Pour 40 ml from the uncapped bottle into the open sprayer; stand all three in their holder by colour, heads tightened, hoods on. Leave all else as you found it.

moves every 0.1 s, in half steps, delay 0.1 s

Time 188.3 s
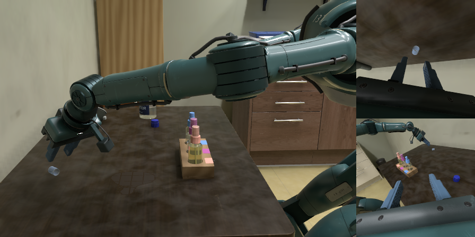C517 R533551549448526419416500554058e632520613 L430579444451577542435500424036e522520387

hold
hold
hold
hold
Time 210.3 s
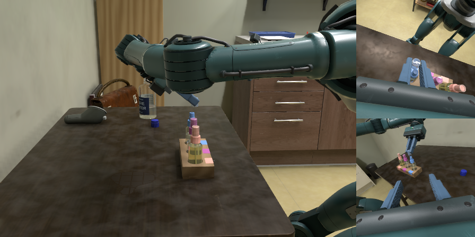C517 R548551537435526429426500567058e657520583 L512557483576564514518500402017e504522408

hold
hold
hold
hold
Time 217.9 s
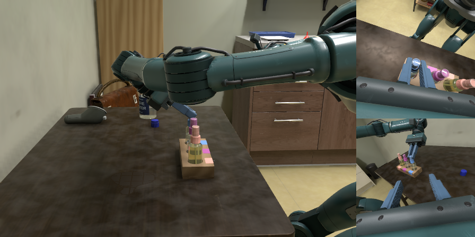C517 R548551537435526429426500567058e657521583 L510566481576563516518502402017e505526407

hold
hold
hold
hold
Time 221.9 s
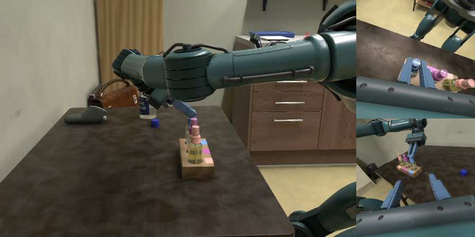C517 R548551537435526429426500567058e657520583 L510565481576563515518502402017e505525406

hold
hold
hold
hold
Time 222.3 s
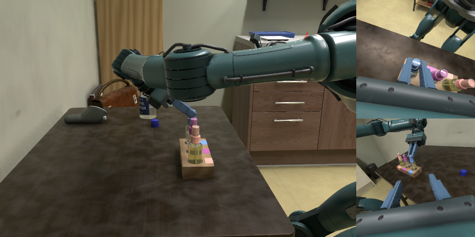C517 R548551537435526429426500567058e657520583 L510565481576563515518502402017e505525406

hold
hold
hold
hold
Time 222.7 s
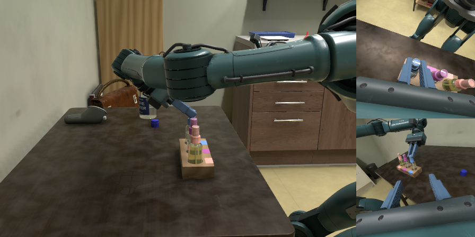C517 R548551537435526429426500567058e657520583 L510565481576563515518502402017e505525406

hold
hold
hold
hold
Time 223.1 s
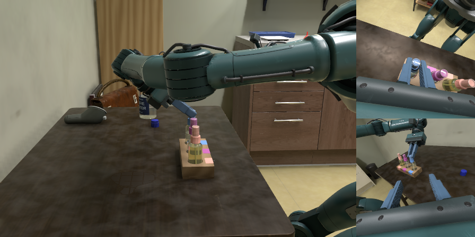C517 R548551537435526429426500567058e657520583 L510565481576563515518502402017e505525406

hold
hold
hold
hold
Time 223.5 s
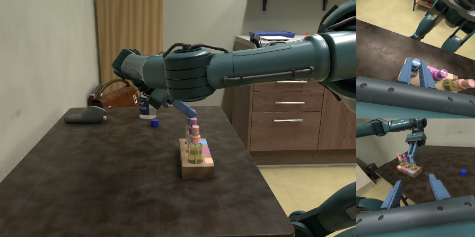C517 R548551537435526429426500567058e657520583 L510565481576563515518502402017e505525406

hold
hold
hold
hold
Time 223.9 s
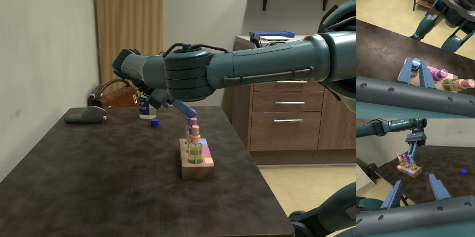C517 R548551537435526429426500567058e657520583 L510565481576563515518502402017e505525406

L500502500
L500504500
L500506500
L500506500500500500523
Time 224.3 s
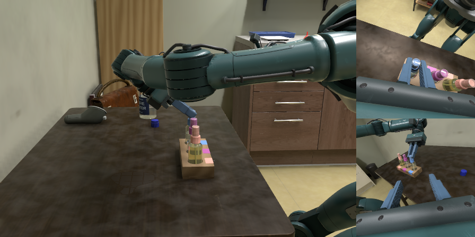C517 R548551537435526429426500567058e657520583 L510565481576563515518502402017e505525406

hold
hold
hold
R500500500500500500540 L498498500
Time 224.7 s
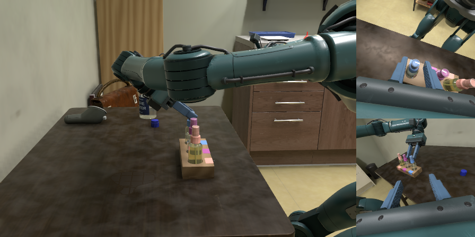C517 R548551537435526429426500567058e657520583 L510566481576563515518502402040e505526406

R500500500500500500540 L494490499
R500500500500500500540 L490478497
R500500500500500500538 L480462489
L471446480500500500540
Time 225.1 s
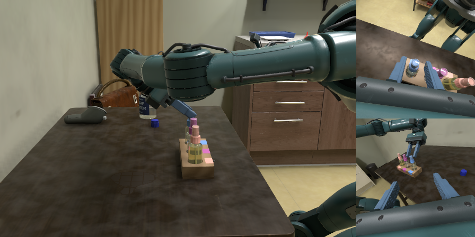C517 R548551537435526429426500567080e657520583 L509564480576563515518502402040e505525407

L464434463500500500540
L462432447500500500540
L462434435500500500540
L467442436500500500540
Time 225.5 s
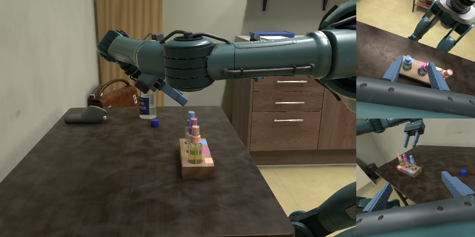C517 R548551537435526429426500567109e657520583 L502551473576563515518502402059e504519403

L474456449500500500540
L483472466500502498533
L491486483
L497496496500500500500
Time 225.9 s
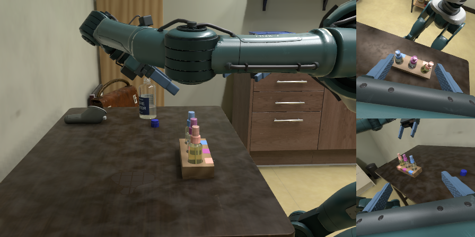C517 R548551537435526429426500567109e657520583 L496542462576563515518502402095e505515398

hold
hold
hold
hold
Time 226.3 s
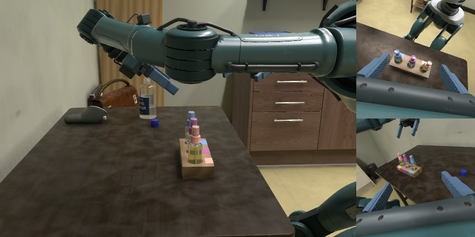C517 R548551537435526429426500567109e657520583 L496541462576563516518502402110e505515398

hold
hold
hold
hold
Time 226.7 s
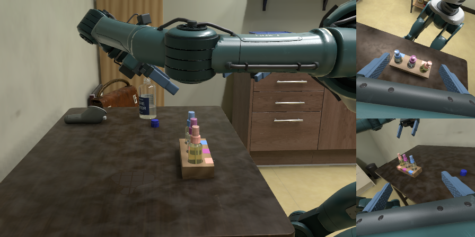C517 R548551537435526429426500567109e657520583 L496541462576563515518502402110e505515398

hold
hold
hold
hold
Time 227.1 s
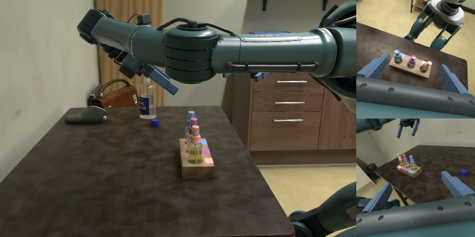C517 R548551537435526429426500567109e657520583 L496541462576563515518502402110e505515398

hold
hold
hold
hold
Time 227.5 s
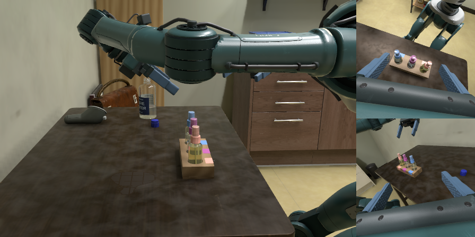C517 R548551537435526429426500567109e657520583 L496541462576563515518502402110e505515398

hold
hold
hold
hold
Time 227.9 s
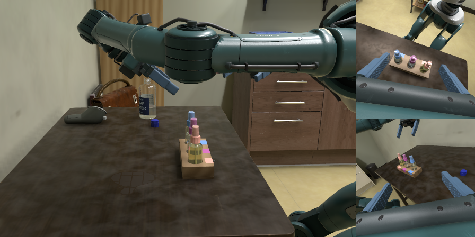C517 R548551537435526429426500567109e657520583 L496541462576563515518502402110e505515398

hold
hold
hold
hold
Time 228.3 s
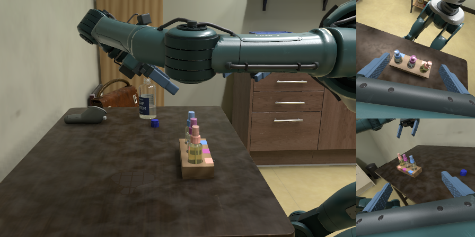C517 R548551537435526429426500567109e657520583 L496541462576563515518502402110e505515398

hold
hold
hold
hold
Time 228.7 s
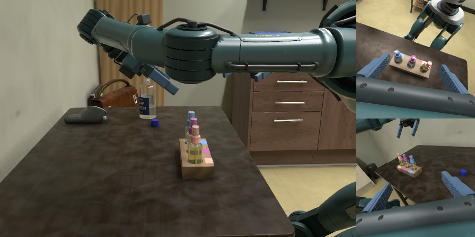C517 R548551537435526429426500567109e657520583 L496541462576563515518502402110e505515398

hold
hold
hold
hold
